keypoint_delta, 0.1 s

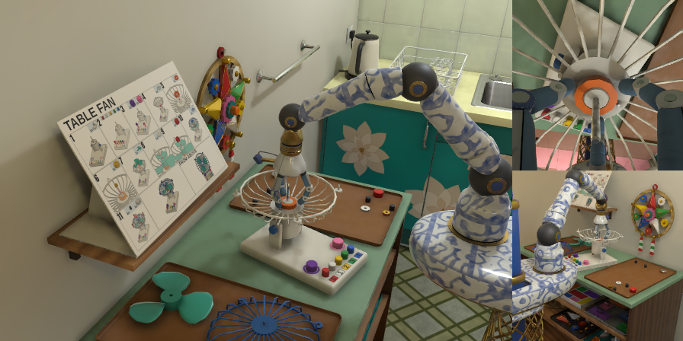R 108 831 1379, 0 100 1, 67 0 74, 57, tips 0 -38 147, 31 18 146, -31 18 147. Base. Camera 1007, 1 47 88, 100 -2 0

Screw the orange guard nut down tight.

R500501500483501510517501490t500498500i502501500m497502500 B500500500
